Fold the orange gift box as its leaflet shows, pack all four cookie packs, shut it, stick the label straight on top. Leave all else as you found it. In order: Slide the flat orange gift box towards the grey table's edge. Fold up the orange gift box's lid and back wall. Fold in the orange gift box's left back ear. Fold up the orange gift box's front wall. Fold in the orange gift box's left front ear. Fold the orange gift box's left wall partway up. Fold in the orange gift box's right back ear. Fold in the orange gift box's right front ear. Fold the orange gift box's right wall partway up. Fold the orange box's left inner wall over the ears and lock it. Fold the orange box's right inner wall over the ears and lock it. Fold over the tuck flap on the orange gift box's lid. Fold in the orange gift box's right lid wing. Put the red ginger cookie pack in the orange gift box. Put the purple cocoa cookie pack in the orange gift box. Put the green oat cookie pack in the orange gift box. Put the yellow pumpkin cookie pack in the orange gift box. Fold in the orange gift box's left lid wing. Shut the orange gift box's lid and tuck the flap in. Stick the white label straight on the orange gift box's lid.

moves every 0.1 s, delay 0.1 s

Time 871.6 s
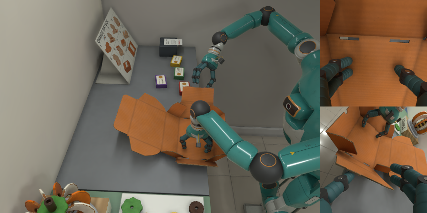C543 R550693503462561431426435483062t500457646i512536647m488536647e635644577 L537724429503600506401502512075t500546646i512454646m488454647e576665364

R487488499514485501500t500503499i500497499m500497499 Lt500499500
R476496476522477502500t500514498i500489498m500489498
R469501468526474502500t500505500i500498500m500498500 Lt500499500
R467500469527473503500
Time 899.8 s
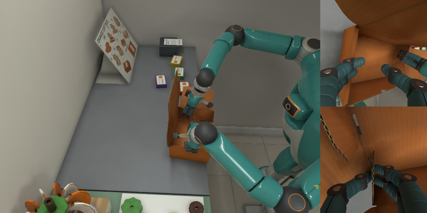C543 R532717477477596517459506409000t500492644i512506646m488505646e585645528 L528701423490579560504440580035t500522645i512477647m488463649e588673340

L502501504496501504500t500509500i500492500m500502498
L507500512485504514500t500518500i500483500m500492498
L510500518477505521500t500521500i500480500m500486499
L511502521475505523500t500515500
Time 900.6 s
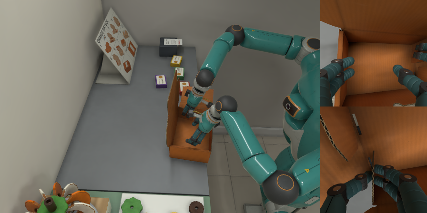C543 R532717477477596517459506409000t500492644i512506646m488505646e585645528 L532704432460588525525485596069t500544646i512458647m488457647e581666349

L499530509490496504500
L498532506491497502500
L498530504493498501500
L499526501495499500500
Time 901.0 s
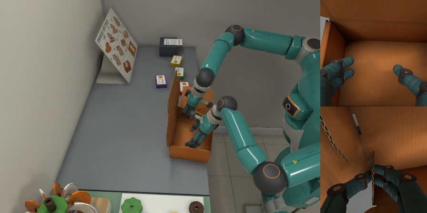C543 R532717477478596517459506409000t500492644i512506646m488505646e585645528 L532716436452587509520502598070t500544646i512457647m488457647e578670359

L499520500497499500500
L499516500
L500514500
L500514499m500501501
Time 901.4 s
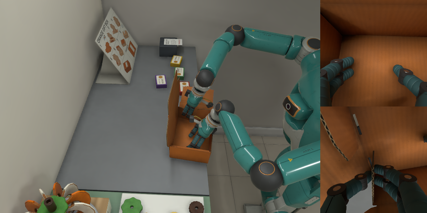C543 R532717477477596517459506409000t500492644i512506646m488505646e585645528 L531724436450587503519507598070t500544646i512457647m488456646e578673363

Rm500483492
hold
Lm500503501
R499503501499498498500t500518491i500480489m500490496 Lm500503502
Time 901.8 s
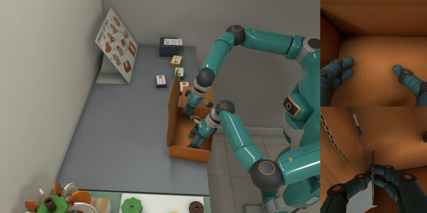C543 R532717477477596517459506409000t500492644i512506646m488505646e585645528 L531724436450586503519508598070t500543645i512457647m488455646e578673363

R499502502500495498500t500503499i500496499m500498500 Lt500502500
R500501503500492499500t500499500i500501500m500501500 L500514499m500504502
R500501504500491499500t500498500i500502500m500502500
R499500504500491499500t500497499i500503499m500504499
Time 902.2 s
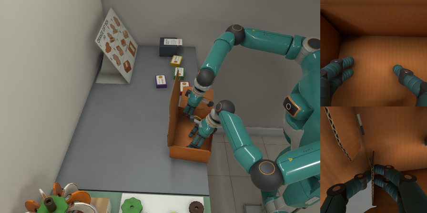C543 R532717478477596515465506406000t500491645i512508647m488506647e585645530 L531724436450586503519508598070t500543645i512457647m488456646e578673363

R499498504500491500500t500494500i500507500m500508500 Lt500502501
R500494503499493500500t500483500i500515500m500517500
R502485500499496500500t500480500i500520500m500521500 Lm500505503
R504476498500498500500t500485500m500517500 Lt500503501
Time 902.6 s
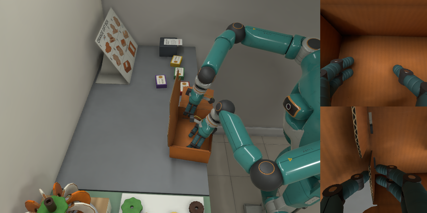C543 R533716479476596512477506403013t500484645i512514647m488514646e587644533 L531724436450586503518508598070t500543645i512457647m488455646e578673363

R505472497
R506472498499499500500 Lm500505502
R508473502496499500500e509484513
R510475510490497501500e518487529
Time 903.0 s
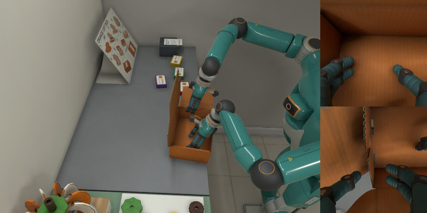C543 R536704478475596511480505402044t500469645i512530646m488530646e588639535 L531723436450586502518508598070t500544646i512457647m488456647e578673363

R514479521480495502500e534496552
R517482531473493503500
R517482536471493503500 Lm500505502
R514484538473493502500 Lt500503500m500505501
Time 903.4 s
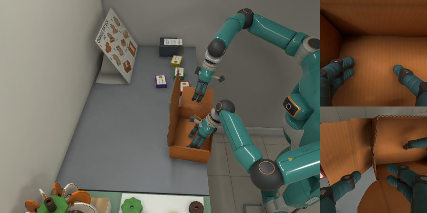C543 R543694485472595484486479403044t500469645i512530646m488530646e602636555 L531723436450586502518508598070t500544646i512457647m488456647e578673363

R506491541476495499500 L499515499
R500500542479496497500 Lm500506501
R497510538482497497500
R497518533485497498500 Lt500502500
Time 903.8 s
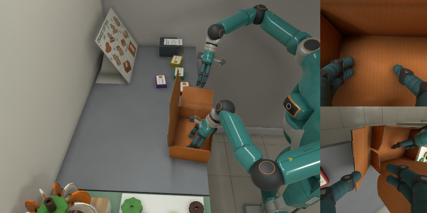C543 R547690501474582449493446416044t500469645i512530646m488530646e624640572 L531723436450586502518508598070t500544646i512457647m488457647e578673363

R499524528488498499500e512512507
R500528526490498499500e509512505
R500528524491499499500
R500525521492499499500
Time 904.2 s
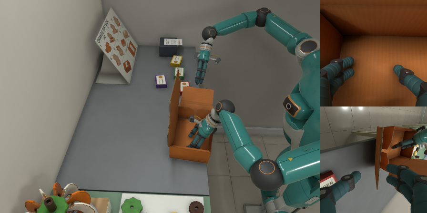C543 R548698514477571434495431428044t500469645i512530646m488530646e630646575 L531723436450587502518508598070t500545645i512457647m488457647e578673363

R499514512
hold
R498501499500500500500 Lt500502500
hold
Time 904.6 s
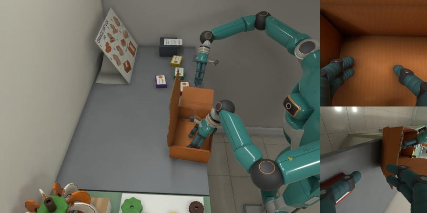C543 R548705520479566428495426433044t500469645i512530646m488530646e631650576 L531723436450587502518508598070t500544645i512457647m488457647e578673363

hold
R498516491495499500500 Lt500501500
R498528482490499501500 L500515500
R496526475490499501500 Lm500505501
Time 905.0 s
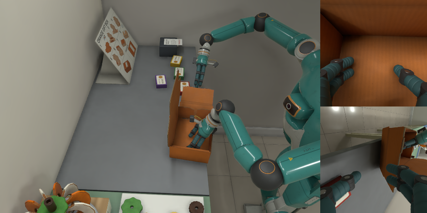C543 R548709516479562425496423437044t500469645i512530646m488530646e631652576 L531724436450586502518509598070t500545645i512457647m488457646e578673363

R493512471493500502500 Lt500501501
R493503468495500501500
R493497468496500500500
R493492469
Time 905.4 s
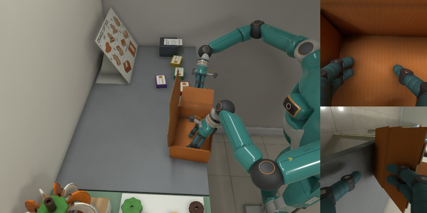C543 R546713504478554419498416445044t500469645i512530646m488530646e627661574 L531724436450586502518508598070t500544645i512457647m488456646e578673363

R493490470499499501500
R493490473499499501500 Lm500507502
R493492475498500500500
R494494477
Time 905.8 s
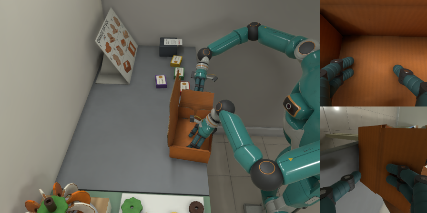C543 R544708491478552417499415447044t500469645i512530646m488530646e622662571 L531723436450586502518508598070t500544646i512457647m488456646e578673363

R494496478499500500500
R494499478502500500500 Lm500507501
R495504479506501498500m500501501
R495507480511501497500i500502501
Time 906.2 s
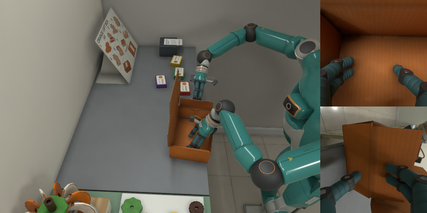C543 R542707482478553418499416446043t500469645i512528645m488530646e617662568 L531723436450586502518508598070t500544646i512457647m488456647e578673363

R496510482514501497500i500504502e479477487
R497514486517502497500i500506502
R498517490518502496500 Lt500502500
R498521493516502496500t500499501i500503501 Lm500508501
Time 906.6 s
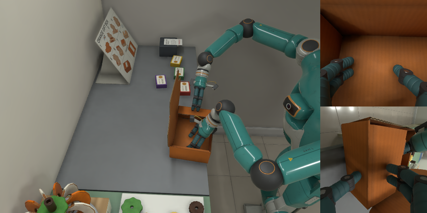C543 R541711477479570432494429430045t500469645i512531647m488531647e610654563 L531723436450586502518508598070t500544646i512457647m488456647e578673363

R498523496511501497500
R498517497506500499500m500498499
Rt500504500i500495499m500496499
R499505499t500506499i500494499m500495499
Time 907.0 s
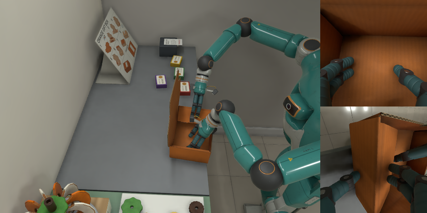C543 R541716476480579442491440421048t500467645i512534647m488531647e604650559 L531724436450586502518508598070t500544645i512457647m488457646e578673363

hold
R498505499500500499500
hold
Ri500495499
